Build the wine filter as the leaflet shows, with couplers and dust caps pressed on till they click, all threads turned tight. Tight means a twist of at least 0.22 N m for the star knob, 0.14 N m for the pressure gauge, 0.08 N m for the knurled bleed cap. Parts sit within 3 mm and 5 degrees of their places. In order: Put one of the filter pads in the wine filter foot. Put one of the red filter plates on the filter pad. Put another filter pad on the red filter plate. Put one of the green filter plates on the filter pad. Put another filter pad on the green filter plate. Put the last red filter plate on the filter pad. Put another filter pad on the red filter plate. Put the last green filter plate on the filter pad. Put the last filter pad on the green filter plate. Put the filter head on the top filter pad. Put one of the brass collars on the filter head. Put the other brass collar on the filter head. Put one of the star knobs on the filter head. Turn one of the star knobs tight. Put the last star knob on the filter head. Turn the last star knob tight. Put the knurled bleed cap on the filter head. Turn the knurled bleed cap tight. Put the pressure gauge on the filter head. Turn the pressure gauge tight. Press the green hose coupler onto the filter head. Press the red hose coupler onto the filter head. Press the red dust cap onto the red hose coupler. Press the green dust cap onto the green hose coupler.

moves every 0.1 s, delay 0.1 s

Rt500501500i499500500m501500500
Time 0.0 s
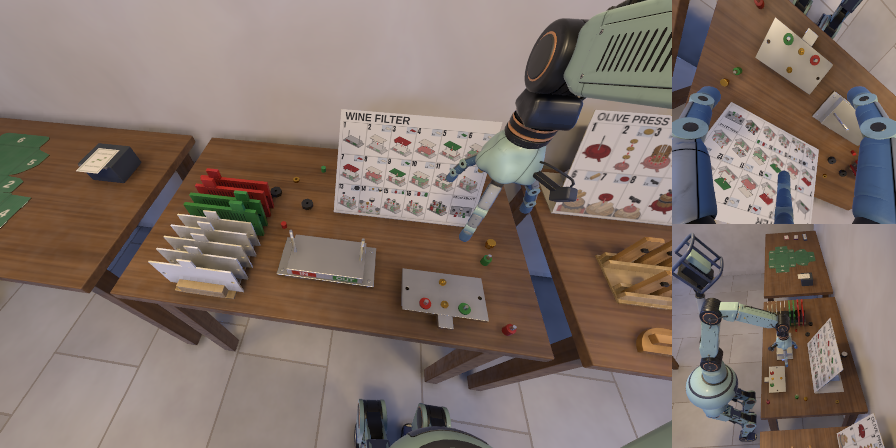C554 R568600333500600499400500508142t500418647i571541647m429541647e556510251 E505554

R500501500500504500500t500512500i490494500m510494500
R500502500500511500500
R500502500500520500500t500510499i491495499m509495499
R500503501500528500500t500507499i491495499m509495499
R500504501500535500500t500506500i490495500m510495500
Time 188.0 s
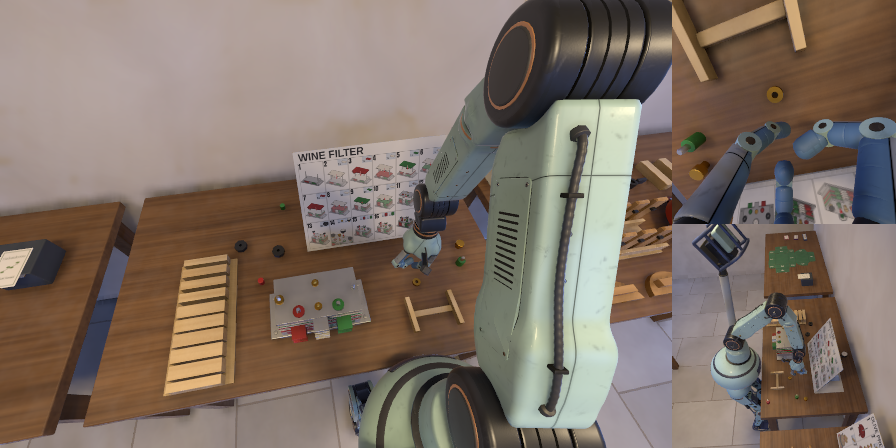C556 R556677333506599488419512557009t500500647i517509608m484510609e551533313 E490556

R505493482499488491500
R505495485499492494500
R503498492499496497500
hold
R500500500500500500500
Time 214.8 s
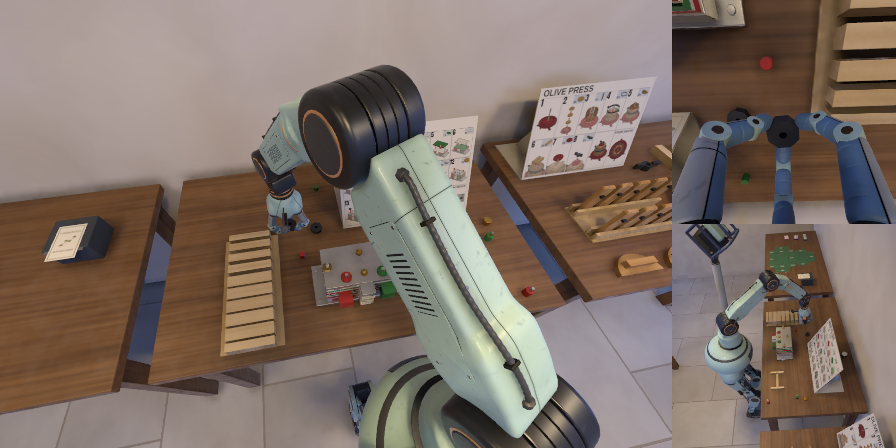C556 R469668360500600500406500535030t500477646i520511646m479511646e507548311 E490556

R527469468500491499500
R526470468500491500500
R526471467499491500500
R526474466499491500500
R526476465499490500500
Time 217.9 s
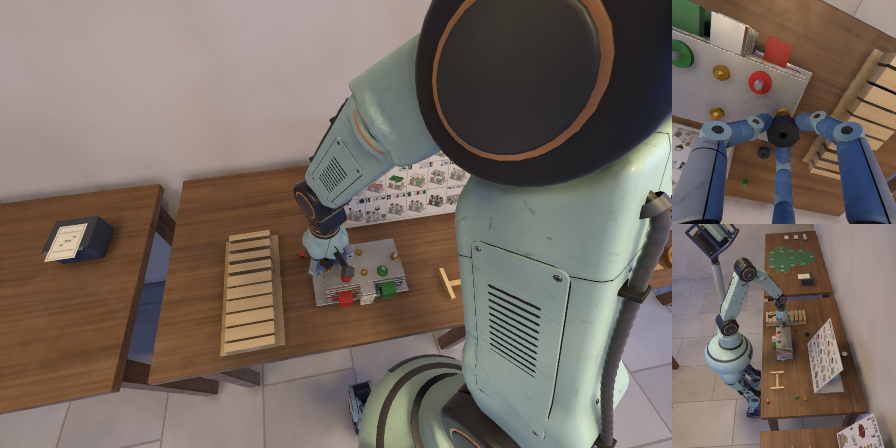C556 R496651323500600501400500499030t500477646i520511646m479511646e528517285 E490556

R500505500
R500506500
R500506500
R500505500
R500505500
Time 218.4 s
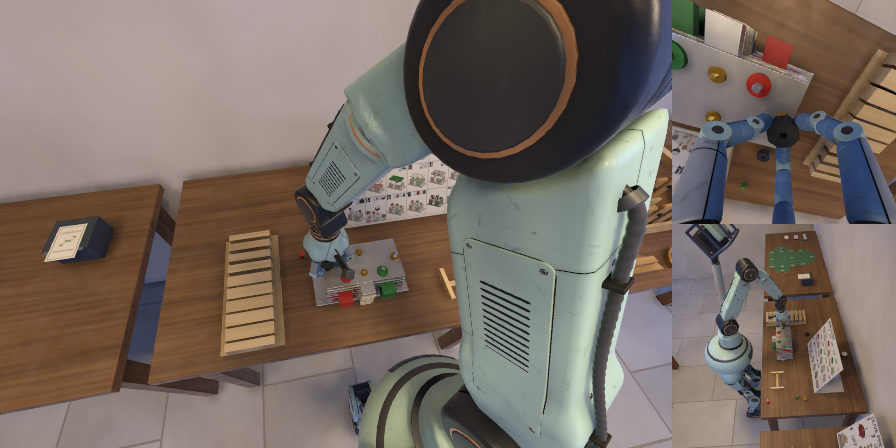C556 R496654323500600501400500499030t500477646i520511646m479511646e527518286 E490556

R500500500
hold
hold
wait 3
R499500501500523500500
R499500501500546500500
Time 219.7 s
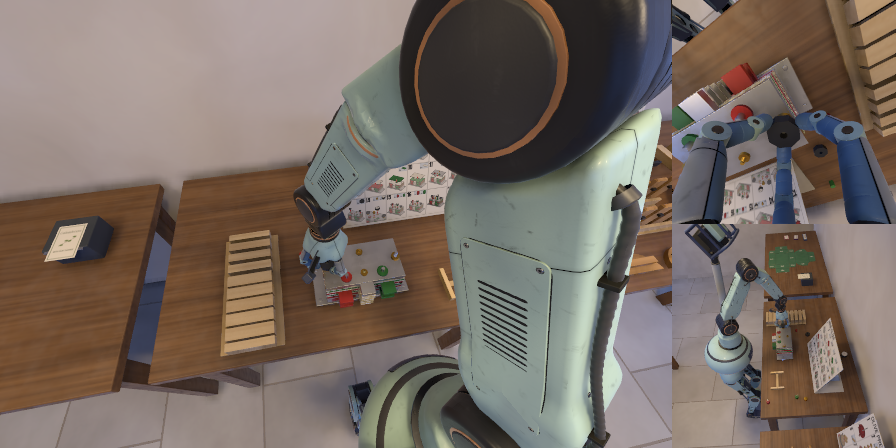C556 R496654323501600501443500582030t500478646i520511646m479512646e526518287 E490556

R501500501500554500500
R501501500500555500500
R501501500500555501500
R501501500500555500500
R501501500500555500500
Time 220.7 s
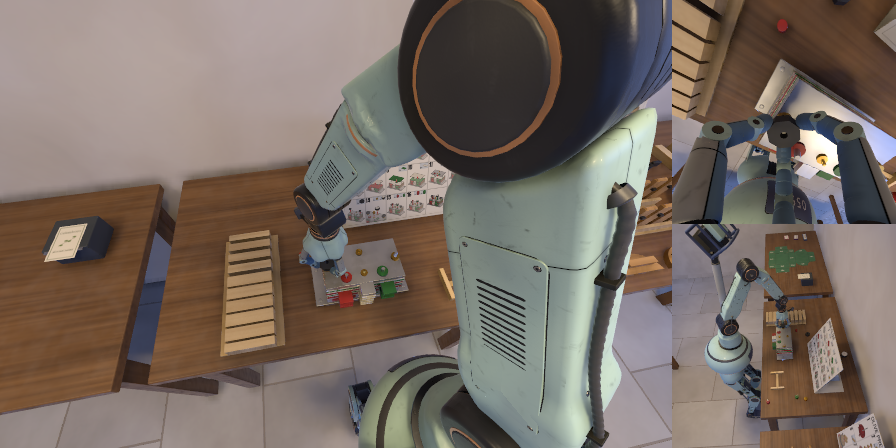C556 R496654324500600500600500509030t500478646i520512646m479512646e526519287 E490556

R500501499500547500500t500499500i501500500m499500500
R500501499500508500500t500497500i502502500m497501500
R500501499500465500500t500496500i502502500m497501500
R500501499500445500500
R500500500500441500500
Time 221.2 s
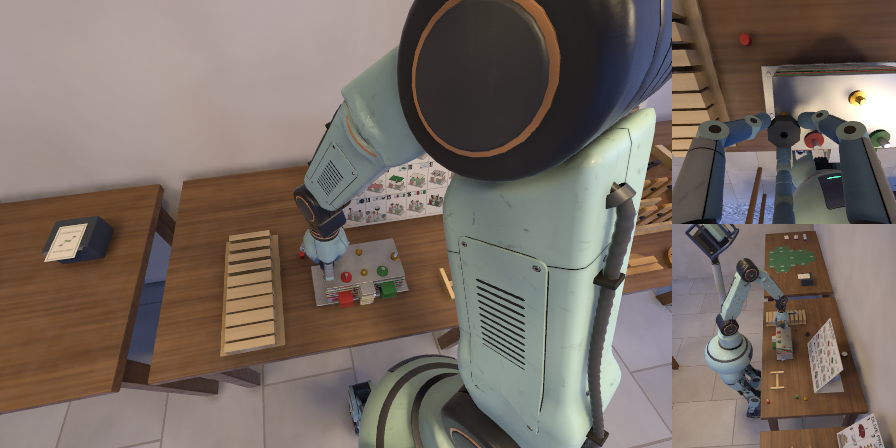C556 R496655323501600500596499473037t500474646i523513646m477513646e526519287 E490556

R500499500500442500500t500499500i502501500
R500500500500442500500t500498500m499501500
R500500500500442500500i502501500
R500500500500442499500
R500500500500442499500
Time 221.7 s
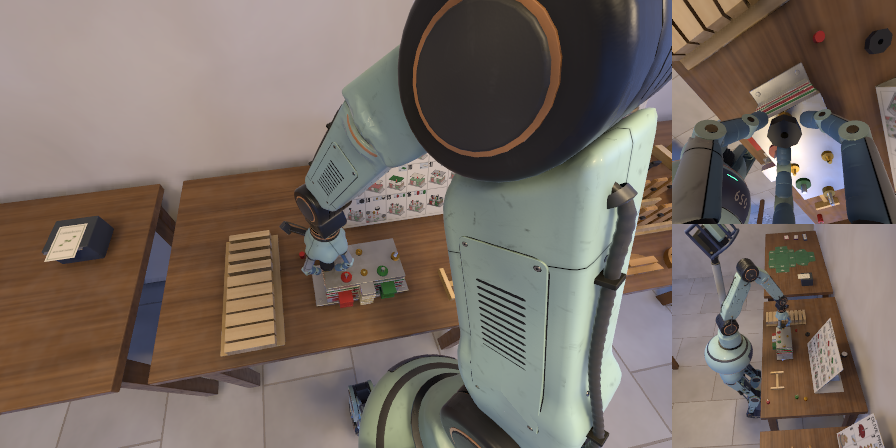C556 R496655323500600500567500574041t500471646i525515646m475514646e526519287 E490556

R500500500500441500500
R500500500500443500500m499500501
R500500500500442500500
R500500500500441500500
R500500500500442500500t500499501
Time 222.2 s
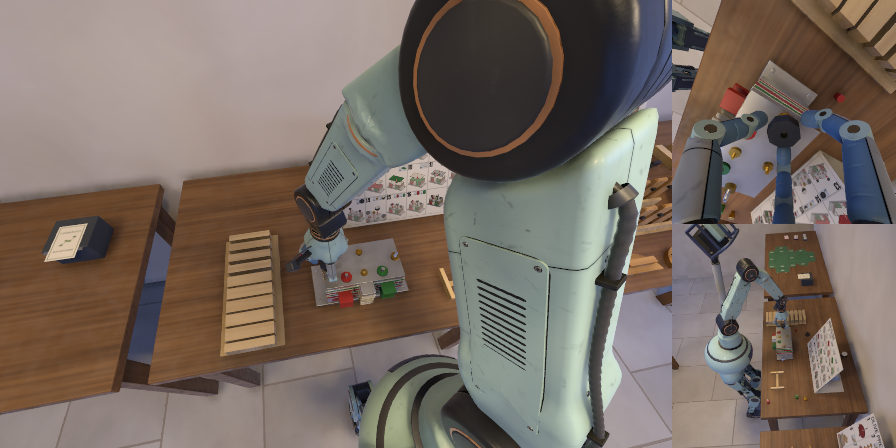C556 R496655323500600500464500593043t500471646i526515647m474515647e526519287 E490556

R500500500500442500500
R500500500500443500500
R500500500500442500500
R500500500501441499500
R500500500501441499500
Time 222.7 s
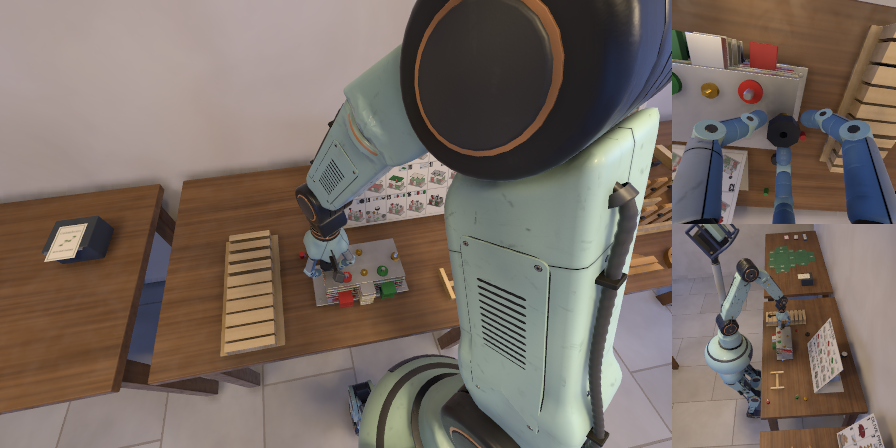C556 R496654323499600499401499510044t500470647i526515647m474515647e526519287 E490556

R500500500500443500500
R500500500500443500500
R501500500500443500500t500506500i496497500m505497500
R500500500500441500500
R500500500500446500500t500506500i496497500m505497500
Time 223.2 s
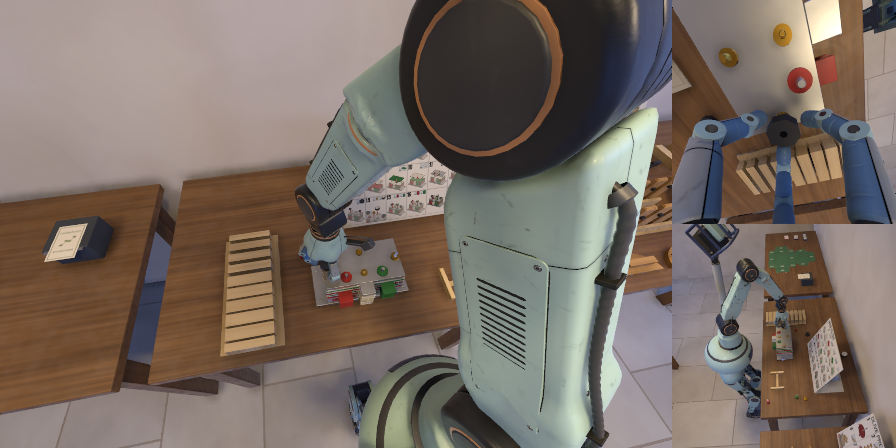C556 R496654323500600499447499415042t500471647i525515647m475514647e526519287 E490556

R500500500501467500500t500502499i498499500m502500499
Rt500506498i495497498m507497497
Rt500510495i488493494m514494493
Rt500511496i487492494m515493494
R500500500500504500500t500510496m514494494
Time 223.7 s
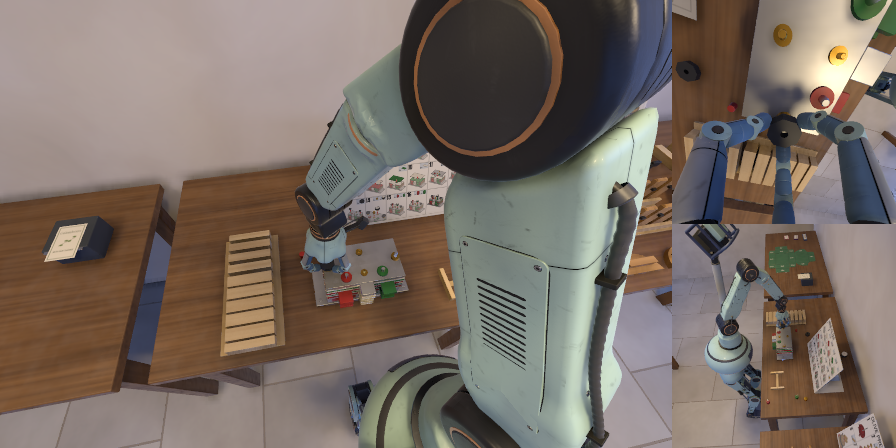C556 R496655323500600500495500400032t500476646i521512646m479511646e526519287 E490556

R500500500499524500500
R501500500499546500500
R501499500500556500500i487494494
R501499499500559500500t500510496i486493494
R500500499500558500500t500512495i484492493m515492493
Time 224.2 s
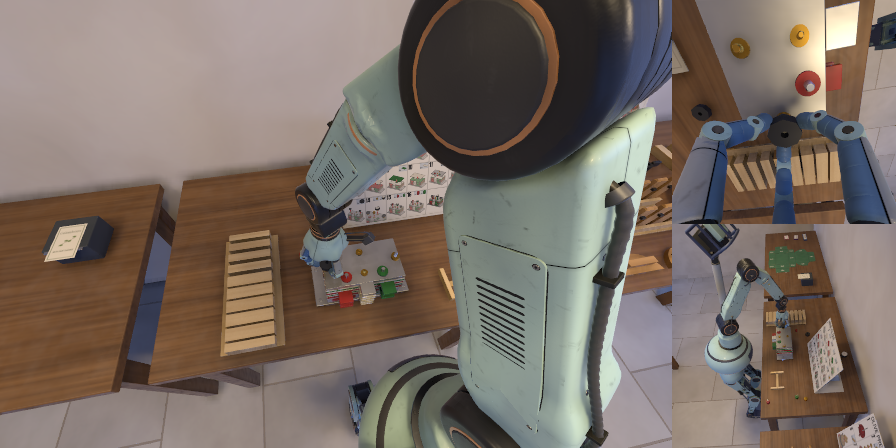C556 R496655324500600500441499419031t500477646i521511646m480511646e526519287 E490556

R500500499500558500500t500513494i483491491m517491491
R500499499500559500500t500514494i482491491m518491491
R500500499499559501500
R500500499499559501500
R500499499500558500500
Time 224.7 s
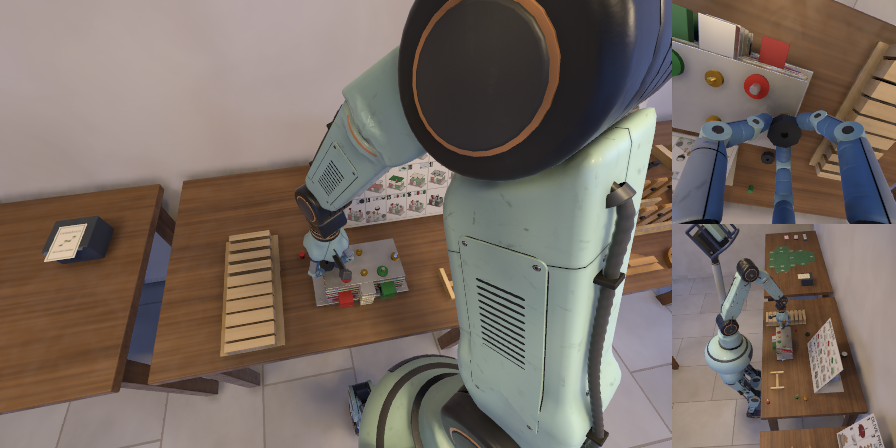C556 R496655323500600500401500517030t500477646i520512646m480511646e526519287 E490556

R499499499500559500500
R499500500500559500500
R499500500500559501500
R499499500500558501500
R499499500500558500500
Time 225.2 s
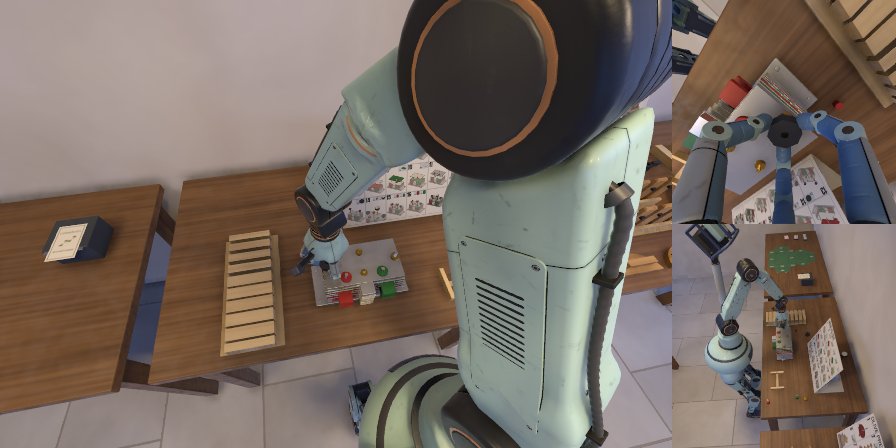C556 R496655323500600500471500596030t500477646i520512646m480511646e526519287 E490556

R499500500500559500500
R499500501500558501500
R499499501500557501500
R499499501500559500500
R500500501500558500500
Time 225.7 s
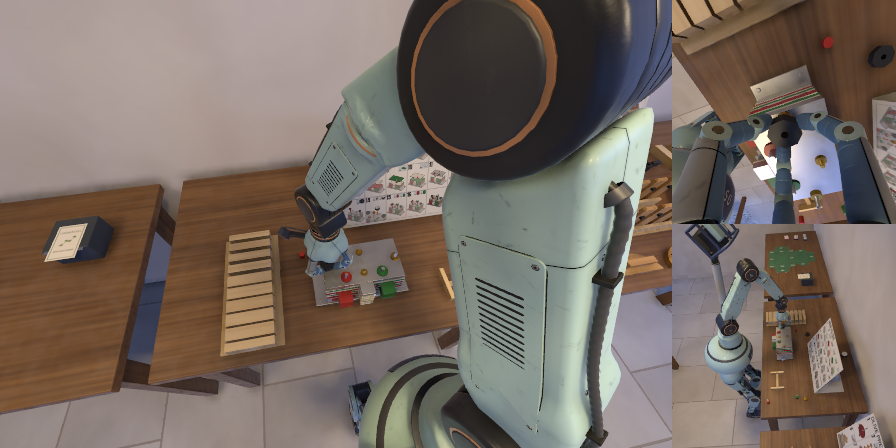C556 R496655323500600500572500569030t500477646i520512646m480511646e526519287 E490556

R500500501500558500500
R500499501500558500500t500510496i486493494m514493494
R500499501500559500500t500503499i495497498m505498498
R500500501500550500500t500499500i501501500m499501500
R501500500501509500500t500497500i503502500m497501500
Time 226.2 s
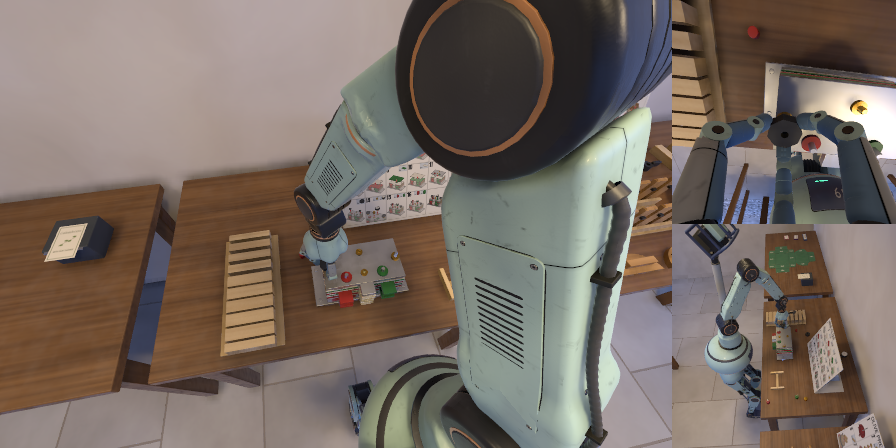C556 R496655323500600499594499466031t500477646i521512646m479511646e526519288 E490556

R501500500501465500500t500496500i503502500m497502500
R500500500500446500500
R500500500500443500500t500498500
R500500500500442500500t500498500m499501500
R500500500500442499500i501500500m499501500
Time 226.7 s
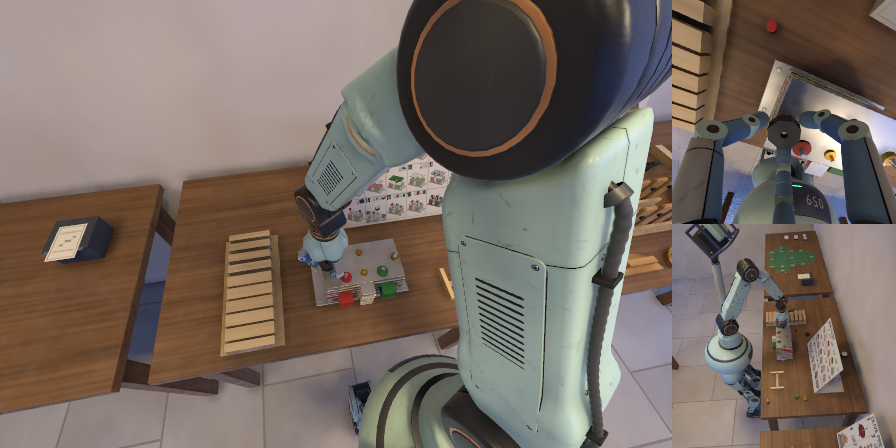C556 R496655323500600500599500515039t500472646i524514646m476514646e526519287 E490556

R500500500500443499500m499501500
R500500500500442500500t500499500i501501500
R500500500500443500500
R500500500500442500500
R500500500500442500500
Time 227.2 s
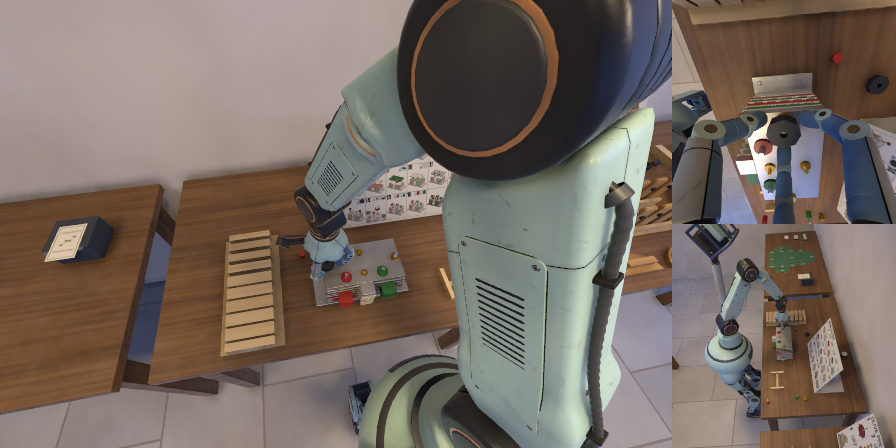C556 R496655323500600500531500595042t500470646i525515646m475515646e526519287 E490556

R500500500500442500500
R500500500500443500500
R500500500500443500500
R500500500500443500500
R500500500500443500500
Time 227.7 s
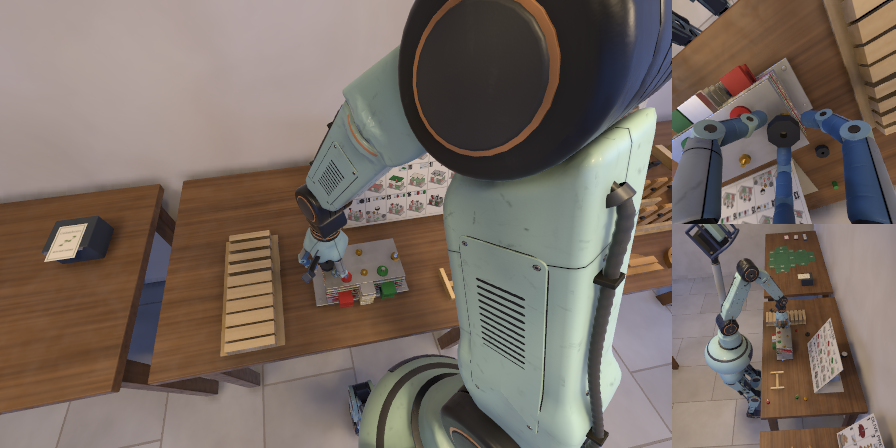C556 R496655323500600500429500570043t500470646i525515646m475515646e526519287 E490556

R500500500501441499500
R500500500501441499500
R500500500500442500500
R500500500500443500500
R500500500500443500500
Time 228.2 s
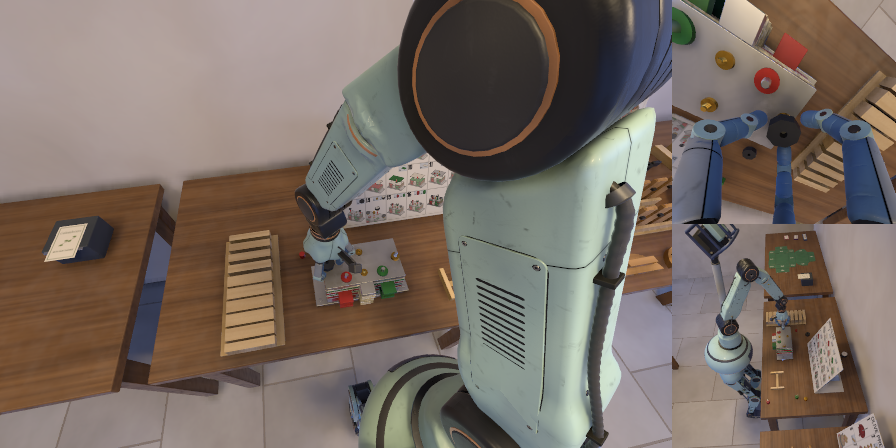C556 R496655323500600500405499468043t500470646i525515646m475515646e526519287 E490556

R500500500500442500500t500504500i497498500m504498500
R500500500500442499500
R500500500501446499500t500504500i497498500m504498500
R500500500500467500500t500504500i497498500m504498500
R500500500500489500500t500504500i499499500m503498500
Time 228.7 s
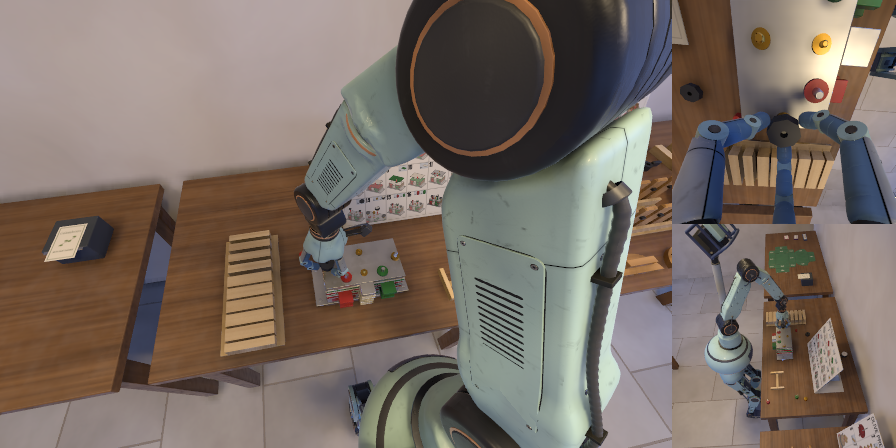C556 R496655323500600500483500401036t500474646i523514646m478513646e526519287 E490556

Rt500504499i494496498m505497498
Rt500508496i489493495m511494494
R500500500500504500500t500509495i487492494m513492493
R500500500500525500500t500509496i488493495m512493494
R500499500500547501500i488494495
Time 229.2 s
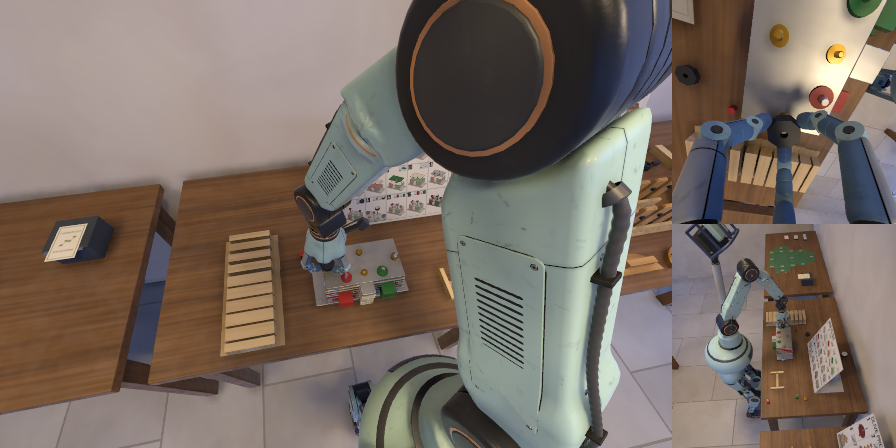C556 R496655323500600499491500400031t500476646i521512646m480512646e526519287 E490556

R500499500500556501500t500510496i486494494m512492494
R500500500500556500500t500512496i484493493m514491493
R500500500500557500500t500513495i482492492m516489492
R500499500500559500500m516489491
R500499500500558501500t500513494
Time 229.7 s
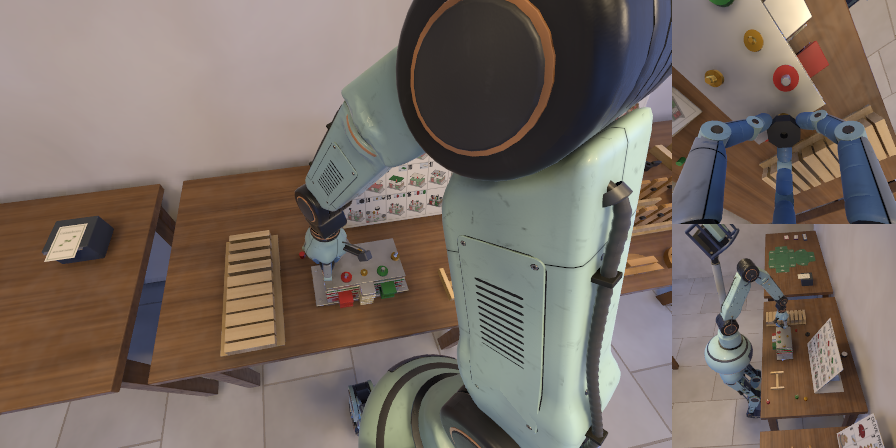C556 R496655323500600500411500454031t500477646i521511646m481512646e526519287 E490556

R500500500500558501500
R500500500499558500500
R500499500499557500500
R500499500500557500500
R500500500500558500500
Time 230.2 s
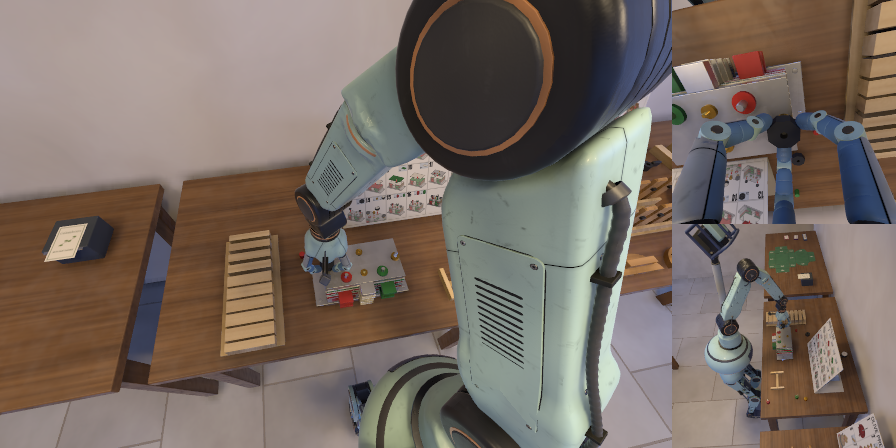C556 R496655323500600500419500558030t500477646i521512646m480512646e526519287 E490556

R500499500500559501500
R500499500500558501500
R500500500500558500500
R500499500500558500500
R500499500500557500500
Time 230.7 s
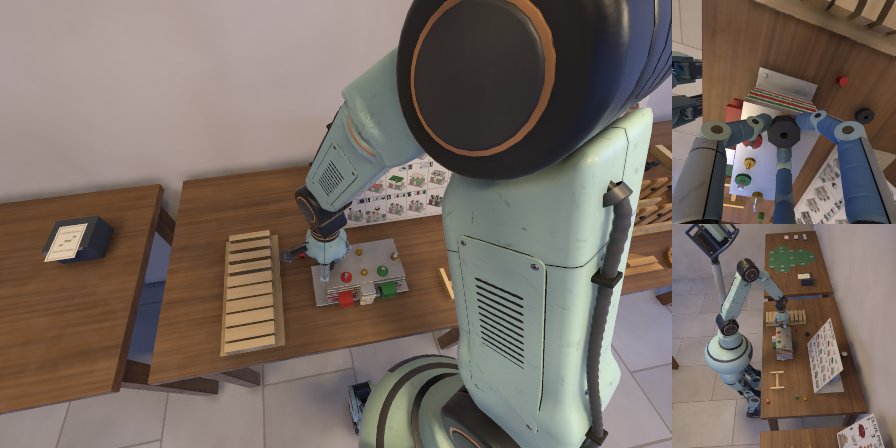C556 R496655323500600500516500599030t500477646i521512646m480512646e526519287 E490556

R500500500500559500500i482493491
R500500500500558500500
R500499500500558500500
R500499500500559501500
R500500500500557501500t500510496i487494494m513492494
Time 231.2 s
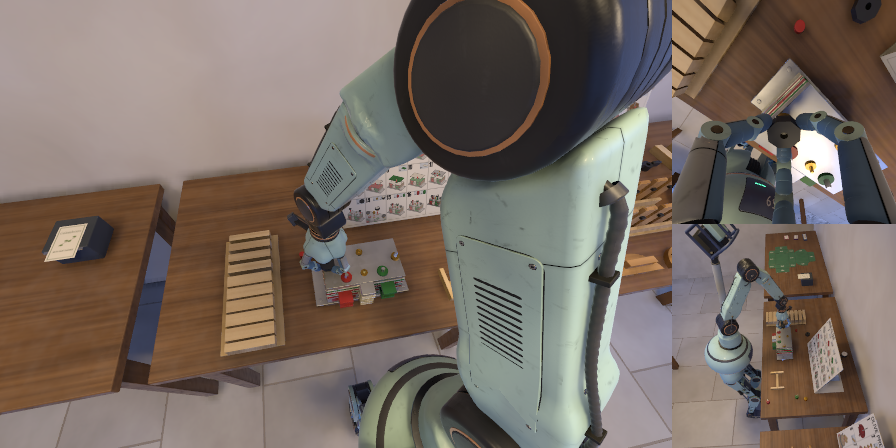C556 R496655323501600500595499531030t500477646i520512646m480512646e526519288 E490556

R500499500500557500500t500503499i495498498m505497498
R500499500500549500500t500499500i501500500m499500500
R500500500500509500500t500497500i502502500m497501500
R500500500500466500500t500497500i502502500m497501500
R500500499500447499500
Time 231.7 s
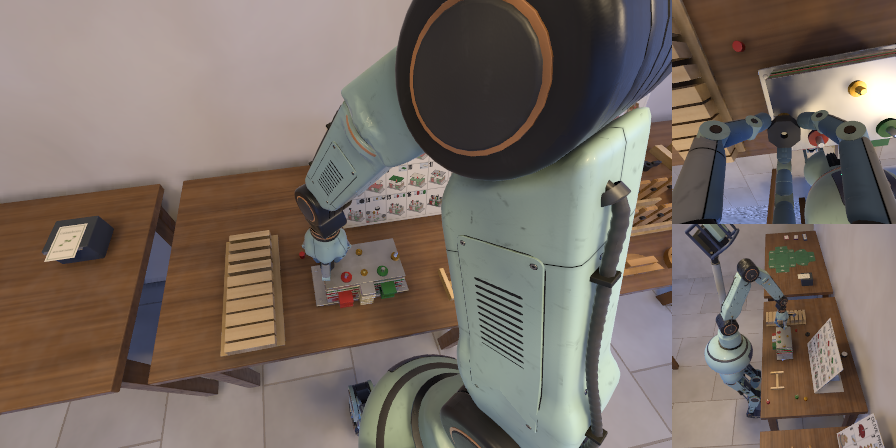C556 R496655324500600500589500455035t500475646i522513646m478513646e526519288 E490556

R500500499500442499500i501500500
R500500500500442500500
R500500500500443500500t500499500i501500500m499501500
R500500500500441500500t500498500
R500500500500442500500i502501500m498501500
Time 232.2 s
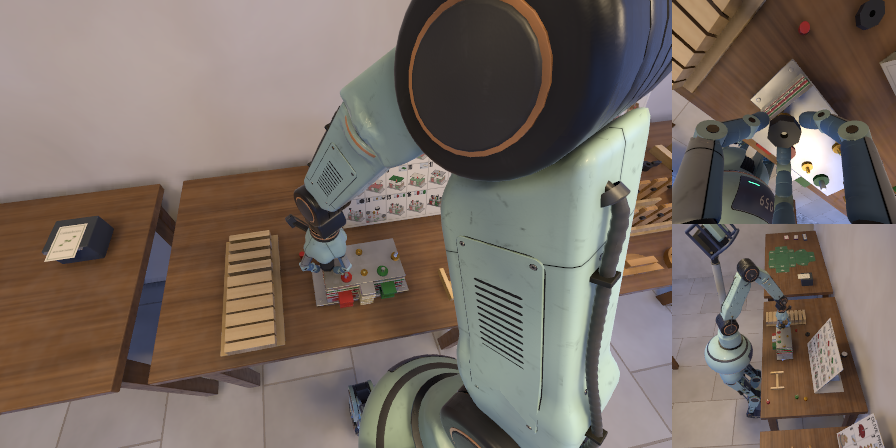C556 R496655323501600500582499557039t500473646i524514646m476514646e526519287 E490556

R500500500500443500500
R500500500500442500500t500499501i501501501
R500500500500442500500
R500500500500443500500
R500500500500443500500
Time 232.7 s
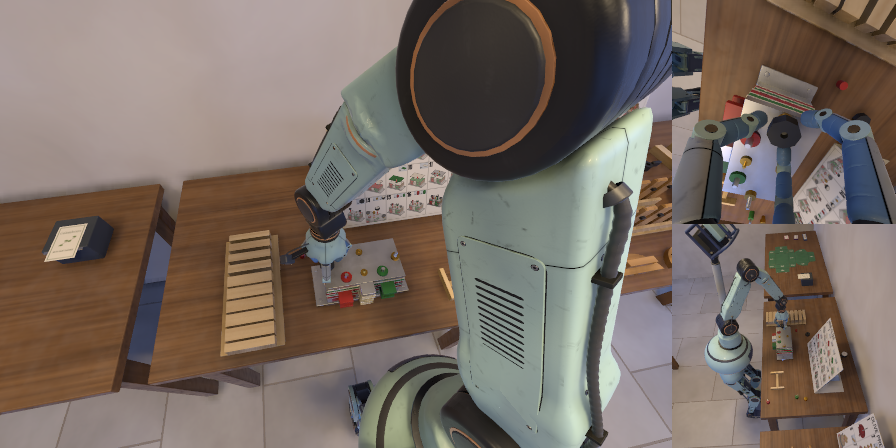C556 R496655323500600500486500599043t500470647i526515647m474515646e526519287 E490556

R500500501500442500500
R500500501500442500500
R500500500500443500500
R500500500501442500500
R500500500501441499500
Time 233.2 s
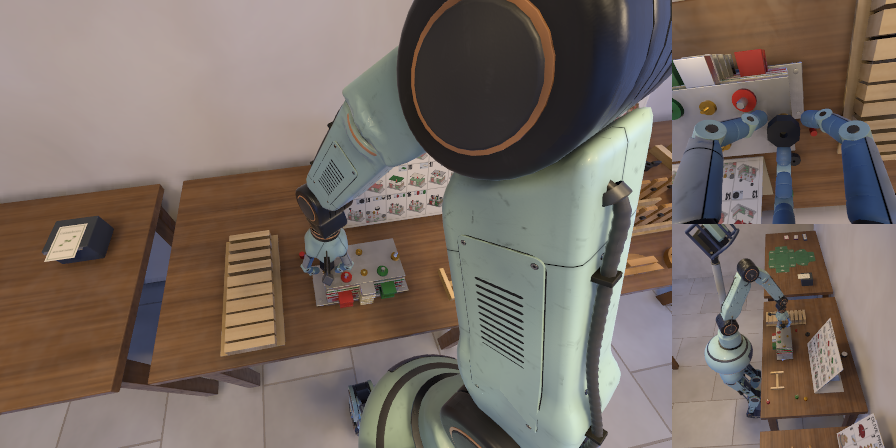C556 R496655323499600499406500534043t500470647i526515647m474515646e526519288 E490556

R500500500500442499500
R500500500500442500500
R500500500500443500500
R500500500500442500500t500506500i495497500m504498501
R500500500500442500500
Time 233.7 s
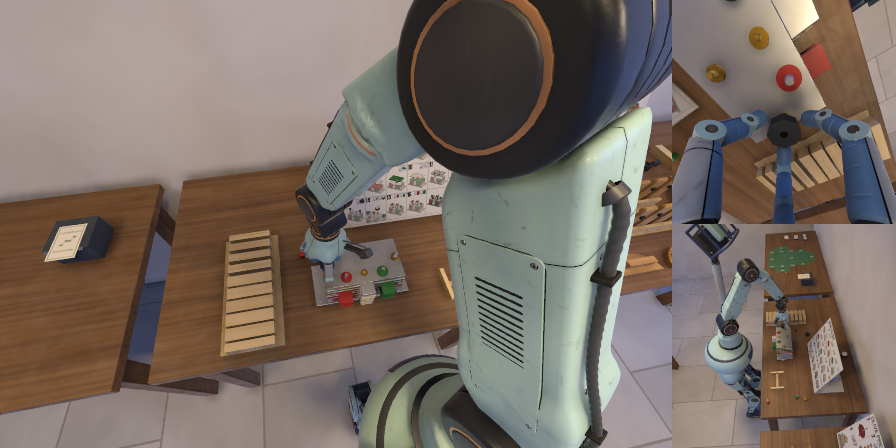C556 R496655323500600499428499431043t500470647i526515647m474515646e526519288 E490556

R500500500501446500500t500506499i495497499m504498500
R500500500501467500500t500502499i499499499m501499499
R500500499500489500500t500506497i492495496m508496496
Rt500512495i485490493m515492493
Rt500516494i481488491m519490491
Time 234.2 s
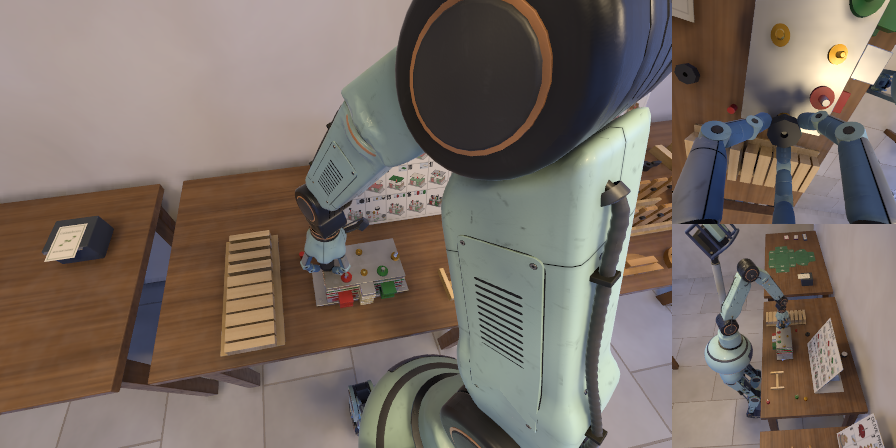C556 R496655323500600499493499400033t500476646i521513646m478512646e526519288 E490556

R500499500500504500500t500515494
R500499500500525500500i483489491
R500499500500547500500
R501499500500557500500
R501499500500558500500
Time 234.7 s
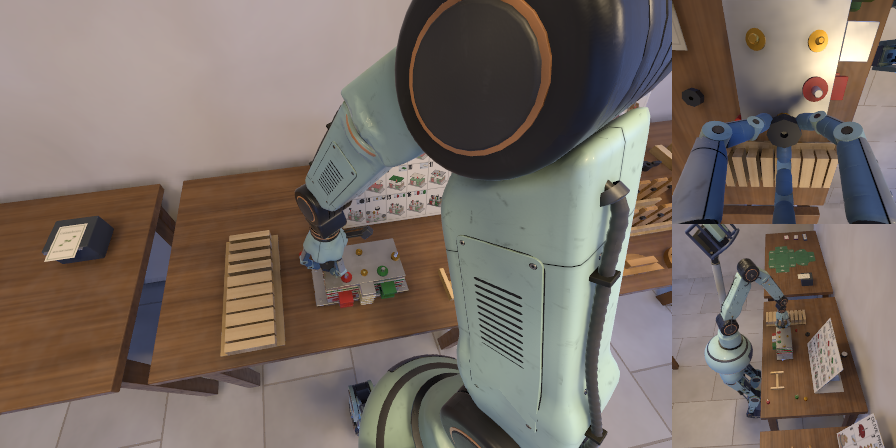C556 R496655323500600500459500409030t500477646i520512646m480512646e526519288 E490556

R500499500500557500500
R500499499500559501500
R500499499500558501500
R500500500499558500500
R500500499499558500500
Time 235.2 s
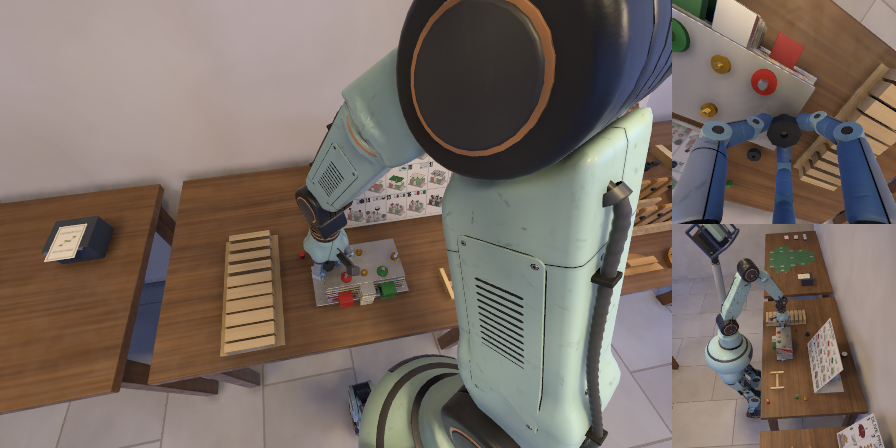C556 R496655323500600500400500497030t500477646i520512646m480512646e526519287 E490556

R500499499500559500500
R500499499500557500500
R500500499500557501500
R500500500500559501500
R499499500500559500500
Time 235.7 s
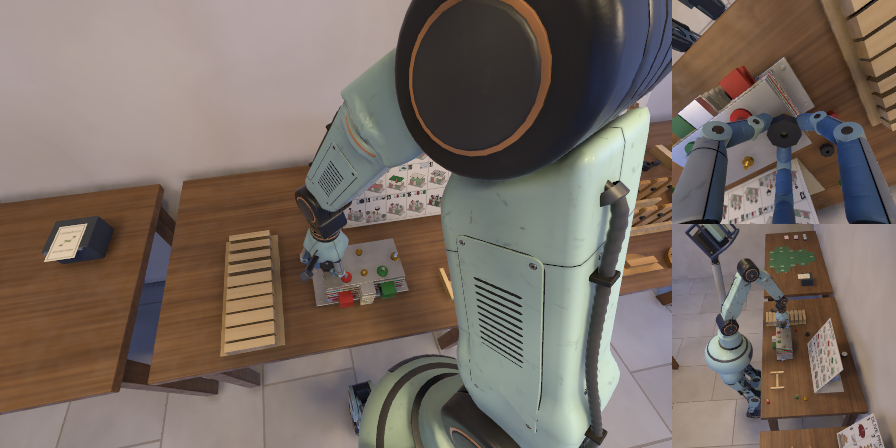C556 R496655323500600500451500587030t500477646i520512646m480512646e526519288 E490556

R499499500500558500500
R499500500500558500500
R499499500500558501500
R499499500500557501500
R499500500500559500500
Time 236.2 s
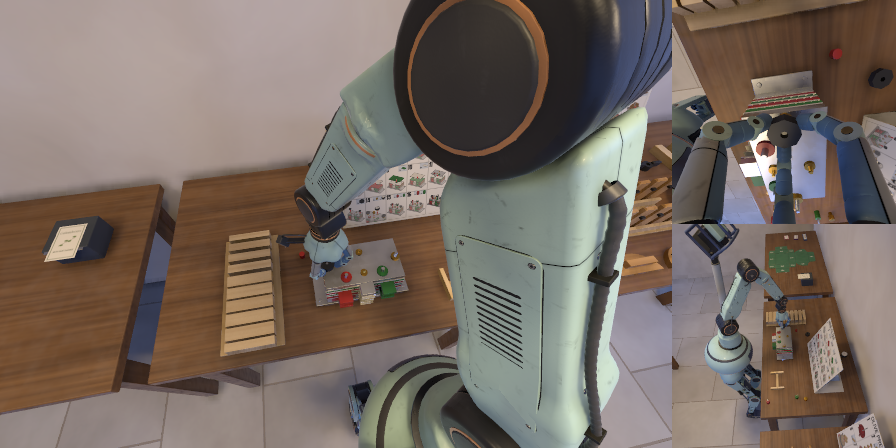C556 R496655323500600500556500583030t500477646i520512646m480512646e526519288 E490556

R499499500500559500500
R500499501500558500500
R500500501500559500500t500511495i486491493m513492494
R500500501500558500500t500504498i495497498m505497498
R500499501500551500500t500499500i501501500m499501500
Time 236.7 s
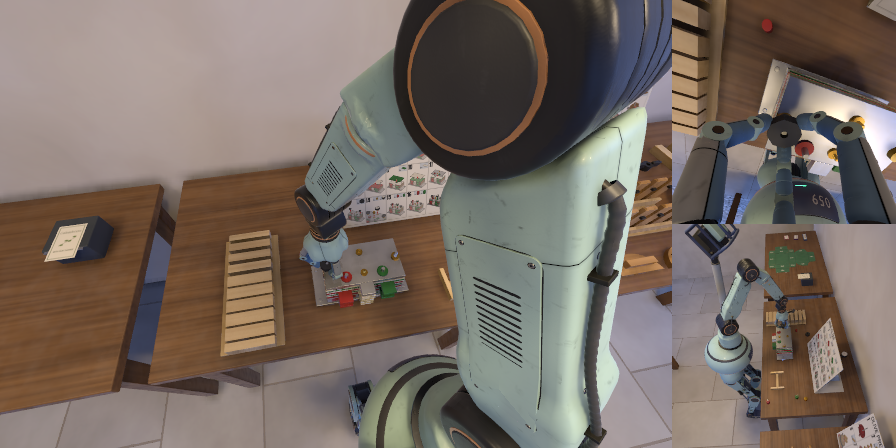C556 R496656323500600499599499487030t500477646i520512646m480512646e526519288 E490556

R500500500500509500500t500497500i503502500m498502500
R500500500500466500500t500496500i504502500m497502500
R500500500500446500500
R500500500501443500500
R500500500501443500500t500498500
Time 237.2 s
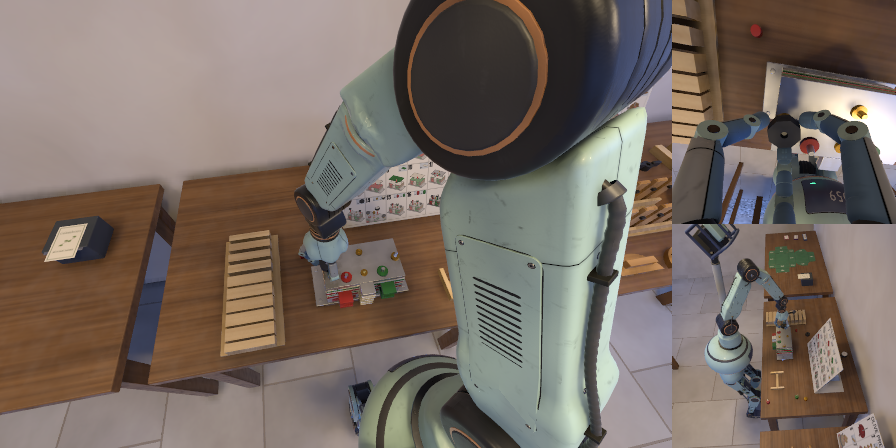C556 R496655323500600499600500493039t500473646i524514646m476514646e526519288 E490556

R500500500500443500500i501500500m499500500
R500500500500442500500
R500500500500442500500
R500500500500441499500
R500500500500442499500
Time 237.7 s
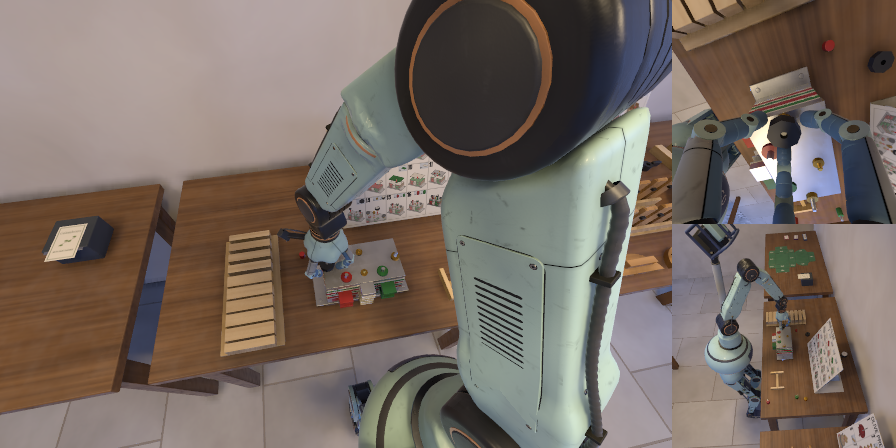C556 R496655323500600500552500586042t500471646i525515646m475515646e526519288 E490556

R500500500500442500500m499500500
R500500500500443500500
R500500500500443500500
R500500500500442500500
R500500500500442500500
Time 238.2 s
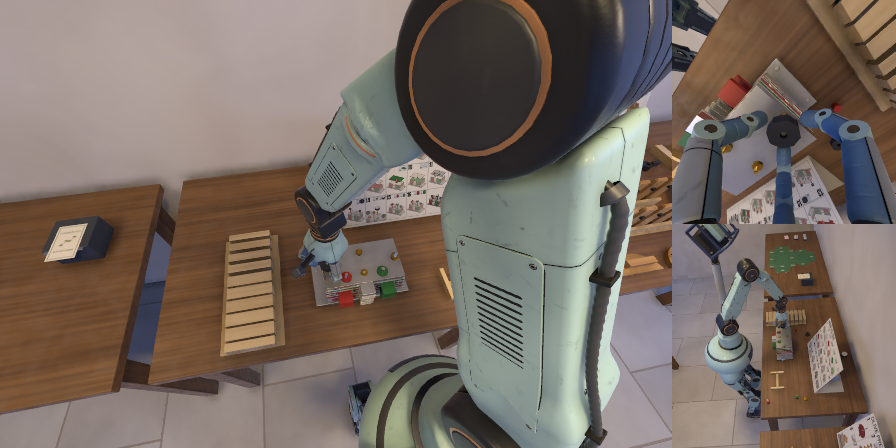C556 R496655323500600500448500585043t500471646i525515646m474515646e526519288 E490556

R500500500500442500500
R500500500500441500500
R500500500501442500500
R500500500501442500500
R500500500500443499500
